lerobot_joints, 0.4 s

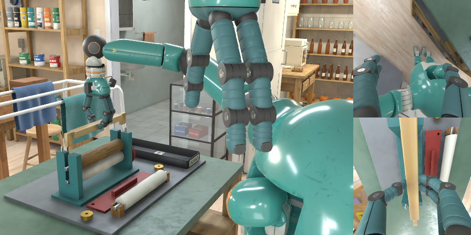R joints 80 105 -66 74 -75 97 36, 382 -617 1085, 0 0 -100, -71 71 0, 17, tips 0 -17 144, 12 18 146, -12 18 146. L joints 143 73 -79 96 -44 115 -25, 317 195 1325, 0 0 -100, 0 -100 0, 126, tips 0 75 145, 12 -74 147, -12 -74 147. Torso joints 476. Base. Camera 449 521 1416, -26 -93 -27, -96 27 1
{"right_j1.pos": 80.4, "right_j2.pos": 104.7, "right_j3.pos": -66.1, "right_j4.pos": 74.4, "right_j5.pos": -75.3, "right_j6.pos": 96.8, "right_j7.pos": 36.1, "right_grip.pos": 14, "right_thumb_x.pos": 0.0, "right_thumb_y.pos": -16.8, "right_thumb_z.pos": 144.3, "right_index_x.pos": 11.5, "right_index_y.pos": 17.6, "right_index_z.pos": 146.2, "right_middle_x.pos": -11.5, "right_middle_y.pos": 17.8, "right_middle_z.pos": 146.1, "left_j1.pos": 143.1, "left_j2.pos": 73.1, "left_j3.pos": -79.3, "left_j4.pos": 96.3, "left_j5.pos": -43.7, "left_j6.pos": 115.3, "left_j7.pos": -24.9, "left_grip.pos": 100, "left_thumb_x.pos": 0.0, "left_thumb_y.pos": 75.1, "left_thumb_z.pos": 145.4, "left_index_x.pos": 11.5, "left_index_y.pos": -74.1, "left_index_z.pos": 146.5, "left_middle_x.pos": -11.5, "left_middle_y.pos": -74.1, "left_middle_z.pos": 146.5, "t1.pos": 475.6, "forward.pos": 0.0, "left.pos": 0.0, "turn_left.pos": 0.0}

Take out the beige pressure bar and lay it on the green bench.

{"right_j1.pos": 80.0, "right_j2.pos": 117.3, "right_j3.pos": -67.7, "right_j4.pos": 100.1, "right_j5.pos": -69.3, "right_j6.pos": 91.1, "right_j7.pos": 48.9, "right_grip.pos": 2, "right_thumb_x.pos": 0.0, "right_thumb_y.pos": 13.8, "right_thumb_z.pos": 126.8, "right_index_x.pos": 11.5, "right_index_y.pos": -7.7, "right_index_z.pos": 134.9, "right_middle_x.pos": -11.5, "right_middle_y.pos": -7.5, "right_middle_z.pos": 134.7, "left_j1.pos": 143.0, "left_j2.pos": 73.0, "left_j3.pos": -79.3, "left_j4.pos": 96.3, "left_j5.pos": -43.7, "left_j6.pos": 115.3, "left_j7.pos": -25.0, "left_grip.pos": 100, "left_thumb_x.pos": 0.0, "left_thumb_y.pos": 75.2, "left_thumb_z.pos": 145.4, "left_index_x.pos": 11.5, "left_index_y.pos": -74.1, "left_index_z.pos": 146.5, "left_middle_x.pos": -11.5, "left_middle_y.pos": -74.1, "left_middle_z.pos": 146.5, "t1.pos": 475.8, "forward.pos": 0.0, "left.pos": 0.0, "turn_left.pos": 0.0}
